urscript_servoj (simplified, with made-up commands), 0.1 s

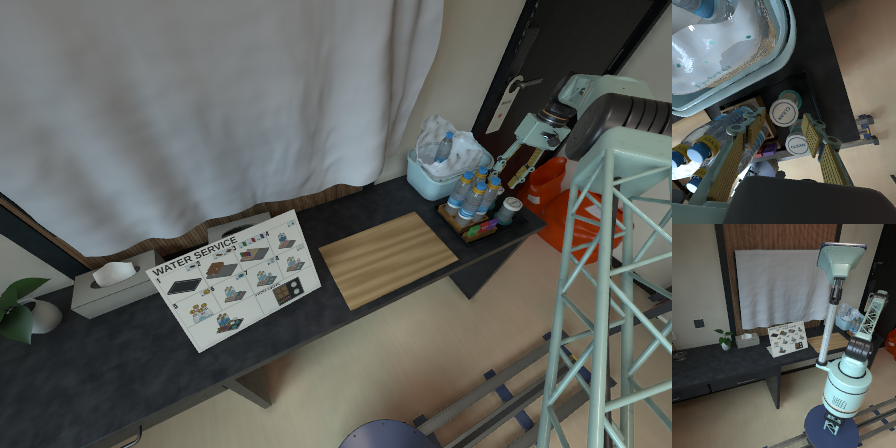R joints 1 73 33 8 83 -23, 1075 26 143, -16 14 -98, 32 -93 -19, 75. Torso joints 124. Base. Camera 49 245 820, 58 30 -76, 46 -89 0
servoj([0.0198, 1.2808, 0.5796, 0.1405, 1.4460, -0.3945])
rq_move(147)
set_torso([0.124])
set_base([0.000, 0.000, 0.0000])

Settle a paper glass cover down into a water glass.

servoj([0.0195, 1.2830, 0.5854, 0.1409, 1.4370, -0.3953])
set_base([0.000, 0.000, 0.0002])
